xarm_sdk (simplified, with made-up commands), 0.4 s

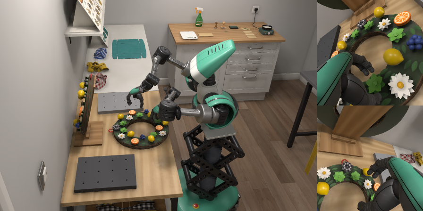R 495 -5 229, 1 1 -100, 83 -56 0, 62, tips 15 8 124, 24 85 125, 6 85 125, -10 40 66, -22 39 59. L 350 -65 62, 0 -1 -100, -96 -27 0, 47, tips 15 -14 124, 23 -76 126, 7 -76 125, -10 -43 56, -22 -41 51. Base. Camera 583 1560 1271, -12 -82 -56, -99 13 2
right.set_servo_cartesian([495.3, -5.3, 229.3, 180.0, -0.5, 55.7])
right.set_gripper_position(547)
right.move_thumb(14.9, 8.2, 124.3)
right.move_index(23.7, 85.0, 125.2)
right.move_middle(6.2, 85.0, 124.8)
right.move_ring(-9.8, 39.9, 65.8)
right.move_little(-21.6, 39.4, 59.2)
left.set_servo_cartesian([349.8, -65.3, 62.3, -179.9, -0.4, -74.6])
left.set_gripper_position(416)
left.move_thumb(15.3, -14.0, 124.5)
left.move_index(23.1, -75.7, 125.6)
left.move_middle(6.6, -76.4, 125.5)
left.move_ring(-9.7, -43.1, 55.5)
left.move_little(-21.9, -41.5, 50.8)
base.move(0.0, 0.0, 0.0)

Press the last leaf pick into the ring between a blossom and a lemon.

right.set_servo_cartesian([495.1, -5.2, 228.9, 180.0, -0.5, 55.7])
right.set_gripper_position(551)
right.move_thumb(14.8, 7.7, 124.3)
right.move_index(23.7, 85.2, 125.2)
right.move_middle(6.2, 85.2, 124.8)
right.move_ring(-9.8, 39.8, 65.8)
right.move_little(-21.3, 39.3, 58.6)
left.set_servo_cartesian([349.7, -65.6, 125.5, -179.9, -0.3, -74.6])
left.set_gripper_position(532)
left.move_thumb(15.3, -10.4, 124.5)
left.move_index(23.5, -83.0, 125.6)
left.move_middle(6.6, -83.9, 125.5)
left.move_ring(-9.7, -40.8, 61.4)
left.move_little(-21.4, -39.9, 55.6)
